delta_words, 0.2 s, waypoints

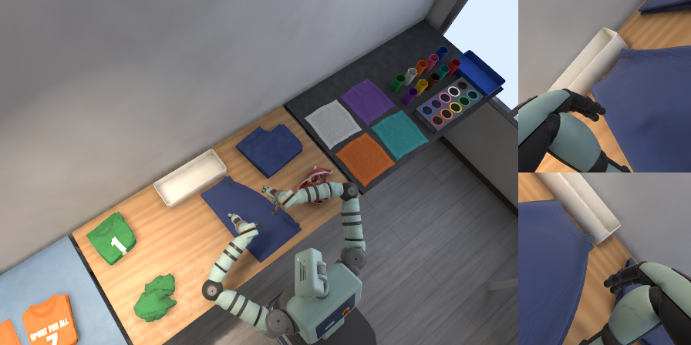R 149 1744 610, 0 100 0, -63 0 77, 81, tips 13 -9 103, 18 87 105, 3 88 105. L -12 1765 480, 0 100 0, 63 1 -78, 81, tips 13 7 104, 18 -86 105, 3 -88 105. Base. Camera 2662, 5 92 39, 100 -5 0

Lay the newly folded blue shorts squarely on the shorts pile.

R left 4 down 26 close 11t500509501i500493501m500494500 L left 3 down 21 tipaway 0 close 11t500494500i500507500m500506500 B500500500
